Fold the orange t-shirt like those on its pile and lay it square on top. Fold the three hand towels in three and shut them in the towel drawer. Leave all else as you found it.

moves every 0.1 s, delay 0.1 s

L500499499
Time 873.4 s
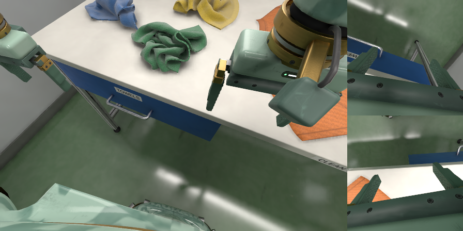C561 R534558284500600501404500526110e604515272 L420574314500600500403500525110e374502261 E515561

E494490
R500499499 E479465
L500500500 E461434
E448412
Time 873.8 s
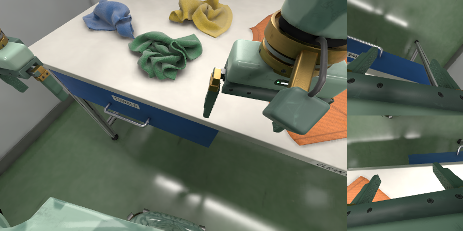C554 R530560284500600501402500520110e601517277 L415576307500600500402500519110e373503251 E511554

E447410
E460432
hold
hold
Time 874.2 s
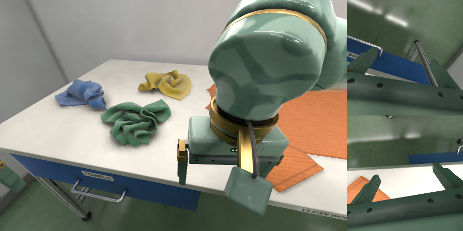C536 R520566285500600501400500501110e591523292 L403582286500600500400500500110e372509223 E501536

hold
hold
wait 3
R500498499 L500498499
R500495499e501492497 L500495499e503489499
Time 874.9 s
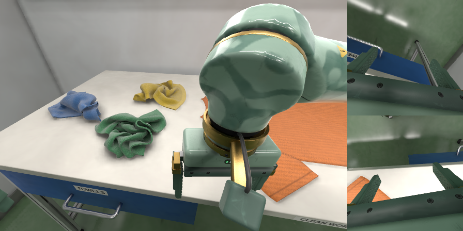C535 R519566285500600501400500500110e590523293 L402582285500600500400500499110e372510222 E500535

R500491499e502484493 L500490499e505480499
R500486498501500500500e502479491 L500485498501500500500e505477499
R500482498e502477489 L500482498e504475499
R500479499e502474488 L501479499e504472500
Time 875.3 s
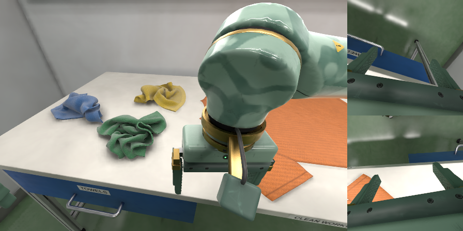C535 R519566288500600501400500500110e591521293 L402582288500600501400500499110e374506225 E500535

R500475499e502470487 L500475499e505469499
R500472499e501469486 L500472499e506469498
R500472499e501470487 L500472499e506470497
R500478499e501475489 L501477500e504475499
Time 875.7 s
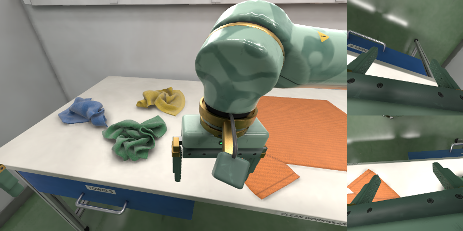C535 R519565294500600501400500500110e591518292 L402581293500600501400500499110e376502230 E500535

R500479499e500477490 L501479500e502478499
R500480500e500478491 L500480499e502478499
R500480499e500477490 L500480499e502477499
R500480499e500477490 L500480500e502477500
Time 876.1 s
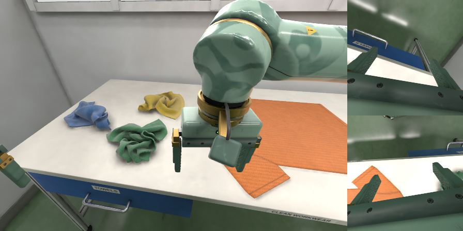C535 R519565298500600501400500500110e591517293 L402581298500600501400500499110e377502234 E500535

R500478500e500476490 L500478500e503476499
R500479500e500477491 L500479499e503477499
R500480499e500477491 L500480499e502478499
R500479499e500477491 L500479499e502477499
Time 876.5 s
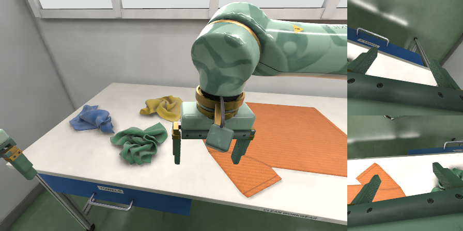C535 R519566303500600501400500500110e591516294 L402582303500600501400500499110e379501239 E500535

R500479500e499477491 L500478500e503477500
R500479500e499477492 L500479500e503477500
R500479500e499477492 L501479499e503478500
R500478500e499476492 L500478500e503477499
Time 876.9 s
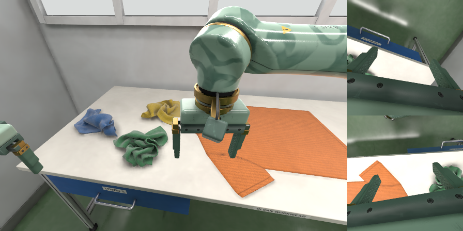C535 R519566308500600501400500500110e590515295 L402582307500600501400500499110e380500243 E500535

R500478499e499477492 L500478500e503477499
R500479499e499478493 L500479500e503478500
R500481500e499479493 L500481500e502479500
R500481500e499478493 L500481499e502479500
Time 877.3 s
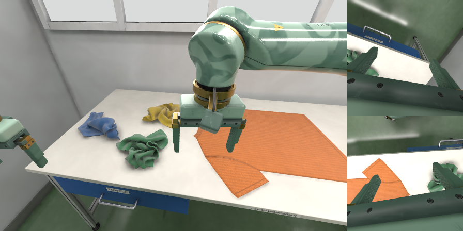C535 R519566311500600501400500500110e590515296 L402582311500600501400500499110e381500247 E500535

R500479500e499477493 L500479499e502478500
R500478500e499477493 L501478500e503477500
R500478500e499476493 L501477500e503477500
R500479500e499477494 L500479500e503478500
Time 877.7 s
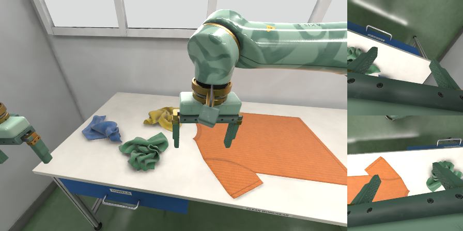C535 R519567315500600501400500500110e589514296 L402583315500600501400500499110e382500251 E500535

R500479500e499477494 L500479500e503478500
R500479500e499478494 L500480499e502479501
R500479500e499477495 L500479500499500500500e502478501
R500481499e499478495 L500481500e502479502
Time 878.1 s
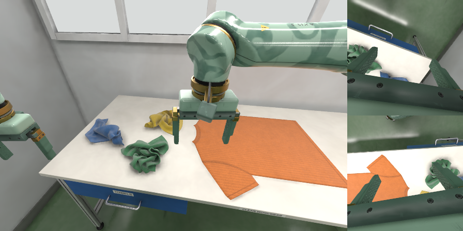C535 R519567319500600501400500500110e588514297 L402584318500600500400500499110e383500254 E500535

R500484500e499479496 L500483500e502480502
R501489500e500485497 L500488500e501485501
R501492500499500500500e500490498 L500492500e501491500
Le501496500
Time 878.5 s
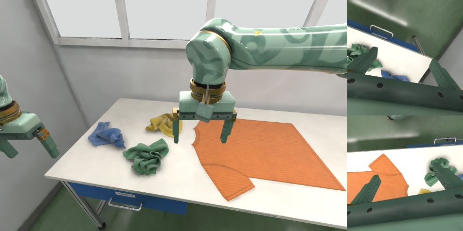C535 R519569321500600501400500500110e588514298 L402585321500600500400500499110e384500257 E500535

hold
hold
hold
E499500
E484506
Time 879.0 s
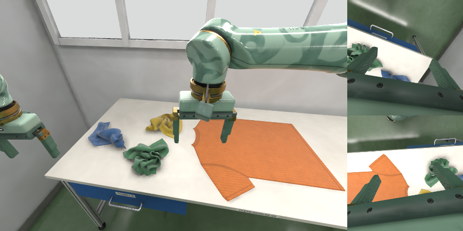C535 R519569321500600500400500500110e588514298 L402585320500600500400500499110e384500257 E500535

E455516
E422529
E397538
E391541
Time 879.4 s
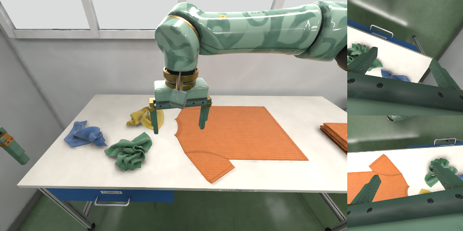C540 R495567323500600500403500474110e568512318 L382583292500600500404500473110e381498226 E485541

E404536
E434524
hold
hold
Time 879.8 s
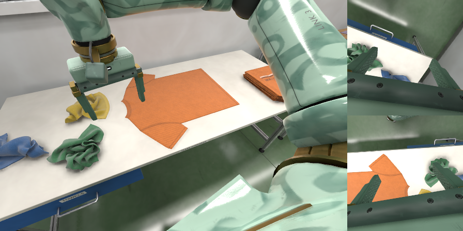C547 R465565316500600500417500444110e535510336 L368581250500600500418500443110e389496188 E466548

hold
hold
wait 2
R509502504
R518504509
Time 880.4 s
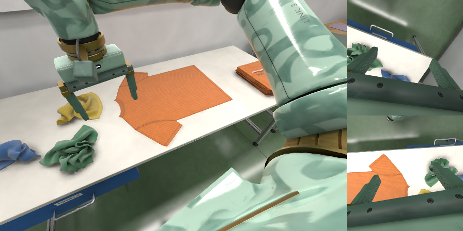C548 R464565316500600500418500442110e535510337 L368581248500600500419500442110e390496186 E465548

R525505512
R528505514
R531506515
R533506517500500500500
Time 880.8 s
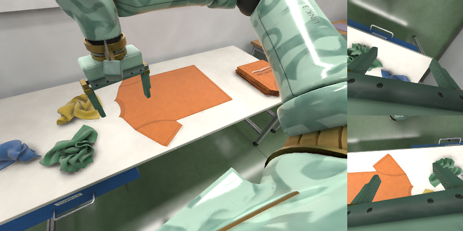C548 R475567322499600500418500442110e547512340 L368581248500600500419500442110e390496186 E465548

R536507518
R538508519
R540508520
R540508521
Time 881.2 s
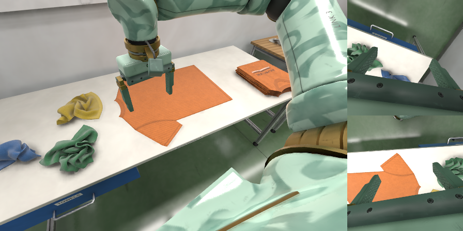C548 R490571330499600500418499442110e564515340 L368581248500600500419500442110e390496186 E465548

R541508521
R542509521
R542509521
R541508521
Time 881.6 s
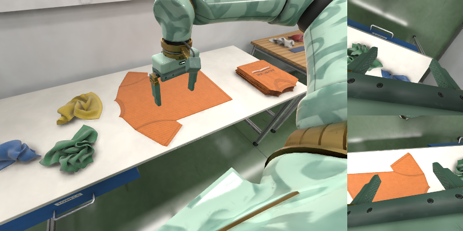C548 R508575339499600500418499442110e583521336 L368581248500600500419500442110e390496186 E465548

R540508520
R538508520
R530506515
R520504511e514503491
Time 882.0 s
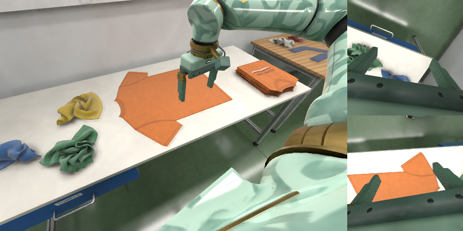C548 R524578347499600500418499442110e596527330 L368581248500600500419500442110e390496186 E465548

R515503508e511494491
R514502508e508481489
R515502507e506476488
R511501505e505483491
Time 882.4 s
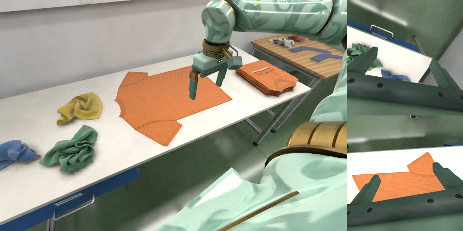C548 R531580351499600500418500442110e600521326 L368581248500600500419500442110e390496186 E465548

Re501493497
hold
R500500500
hold
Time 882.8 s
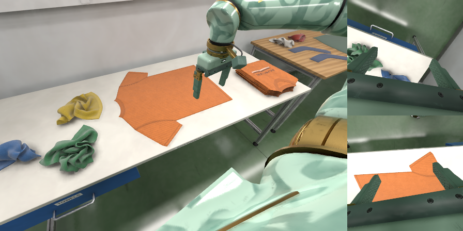C548 R533580352500600500418500442110e600520325 L368581248500600500419500442110e390496186 E465548

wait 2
L500500500 B500500499
B500500489
B500500472
B500500456
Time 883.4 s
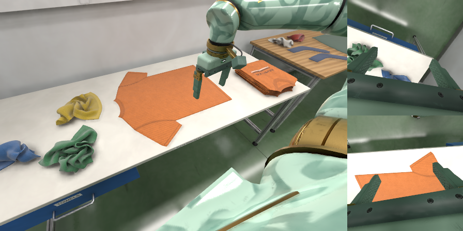C548 R533580352500600500418500442110e602520324 L368581248500600500419500442110e390496188 E465548

B500500448
B500500451
B500500461
B500500479
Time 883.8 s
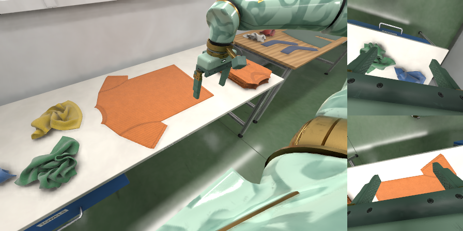C548 R533580352500600500418500442110e601520324 L368581248500600500419500442110e389496187 E465548

hold
hold
hold
hold
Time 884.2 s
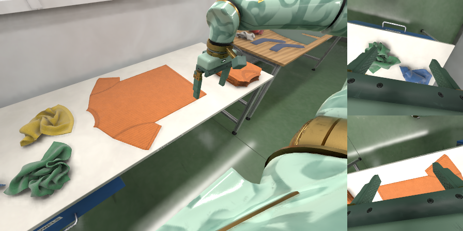C548 R533580352500600500418500442110e600520325 L368581248500600500419500442110e390496186 E465548

hold
B500499500
B500495500
B501491500
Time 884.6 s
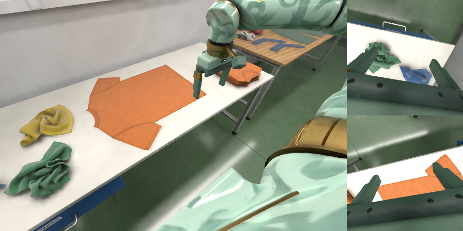C548 R533580352500600500418500442110e600520325 L368581248500600500419500442110e390496187 E465548

B501487500
B501483500
B501479500
B501476500
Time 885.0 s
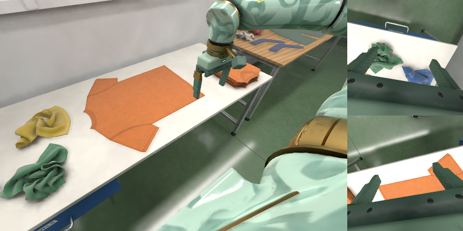C548 R533580352500600500418500442110e601520326 L368581248500600500419500442110e391496187 E465548

B502472500
B502468500
B502464500
B502461499
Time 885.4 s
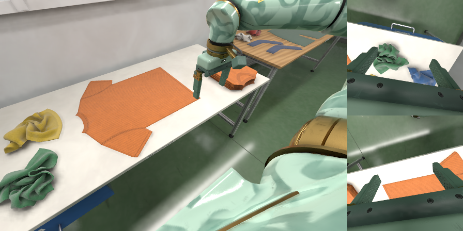C548 R533580352500600500418500442110e602520326 L368581248500600500419500442110e392496187 E465548

B503457499
B503455500
B503452500
B503449500
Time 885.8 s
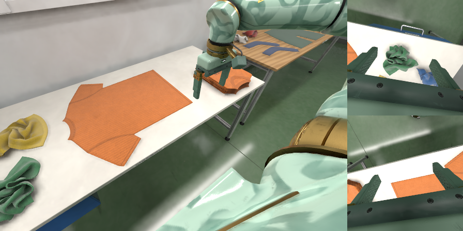C548 R533580352500600500418500442110e602520327 L368581248500600500419500442110e392496188 E465548

B503447500
B503445500
B503443499
B503442499
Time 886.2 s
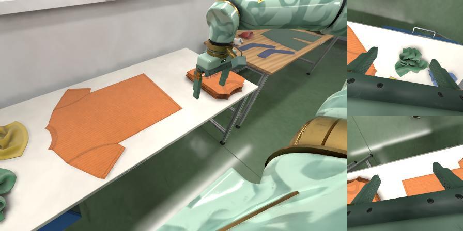C548 R533580352500600500418500442110e602520327 L368581248500600500419500442110e392496188 E465548

B504440500
B504439500
B504437500
B504438500
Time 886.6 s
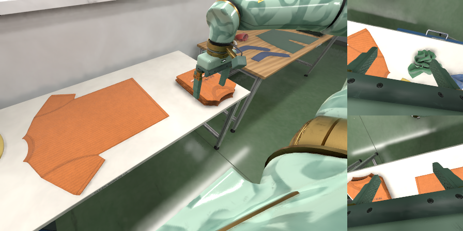C548 R533580352500600500418500442110e603520327 L368581248500600500419500442110e393496188 E465548

B503438499
B503438499
B504436500
B504438500
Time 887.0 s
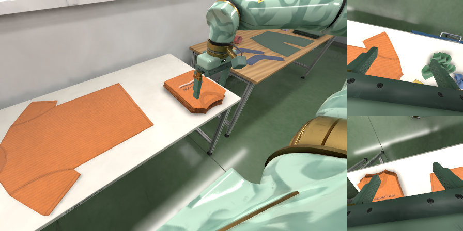C548 R533580352500600500418500442110e602520327 L368581248500600500419500442110e392496188 E465548

B504438500
B504440500
B503442500
B503443499
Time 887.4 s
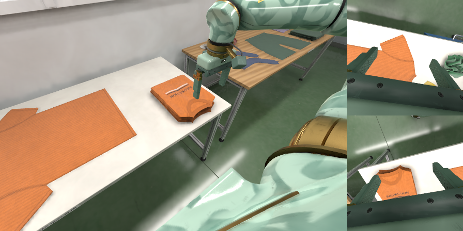C548 R533580352500600500418500442110e602520327 L368581248500600500419500442110e392496188 E465548

B503444499
B503446500
B503448500
B503451500
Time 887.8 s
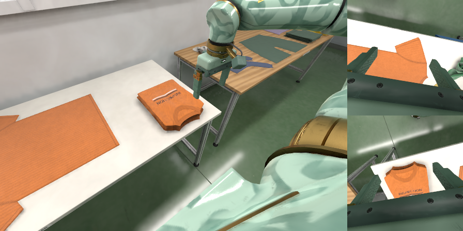C548 R533580352500600500418500442110e602520326 L368581248500600500419500442110e392496188 E465548

B503453500
B503457500
B502460500
B502463500
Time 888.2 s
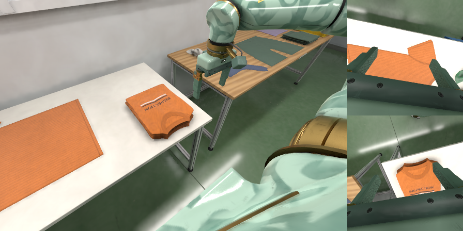C548 R533580352500600500418500442110e601520326 L368581248500600500419500442110e391496187 E465548

B502467499
B502470499
B502474500
B501478500
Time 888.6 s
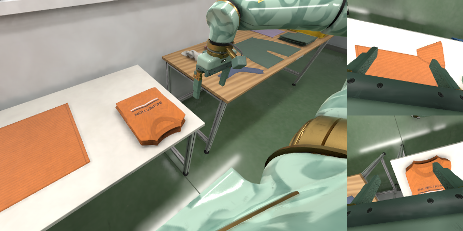C548 R533580352500600500418500442110e600520326 L368581248500600500419500442110e390496187 E465548

B501481500
B501486500
B501490500
B500494500
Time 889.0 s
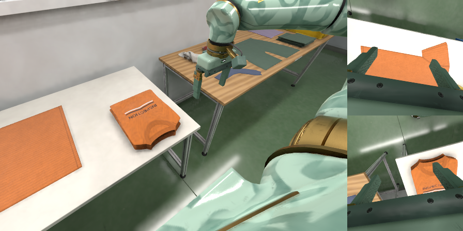C548 R533580352500600500418500442110e600520325 L368581248500600500419500442110e390496186 E465548

hold
hold
hold
hold
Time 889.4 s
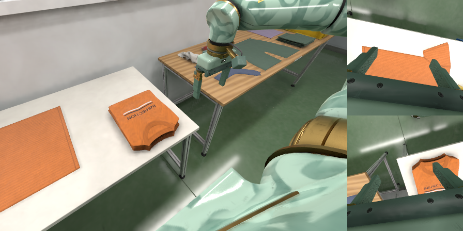C548 R533580352500600500418500442110e600520325 L368581248500600500419500442110e390496186 E465548

hold
hold
hold
E505501
E524504
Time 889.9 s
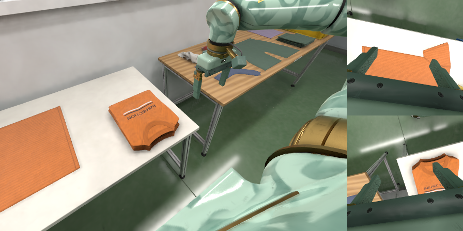C548 R533580352500600500418500443110e600520325 L368581249500600500418500442110e390496187 E465548

E554509
E580513
E589514
E575512
